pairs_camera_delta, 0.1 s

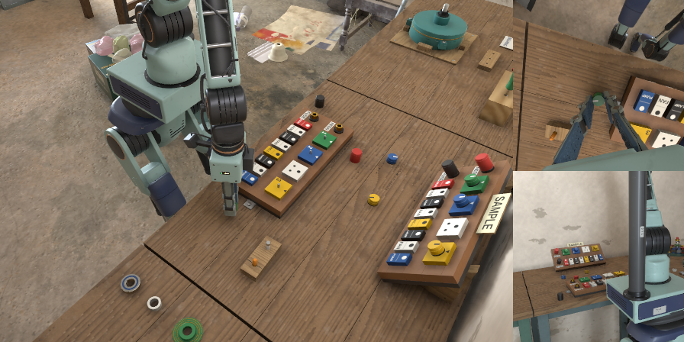R -58 72 923, -1 68 74, 10 -73 67, 24. Base. Camera 777, 2 -68 -74

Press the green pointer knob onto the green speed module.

position x=+28 y=-40 z=-5 rotation rx=+0.1 ry=-5.4 rz=-5.9 grip=-10 | base forward=+0 left=+0 turn_left=+0.0
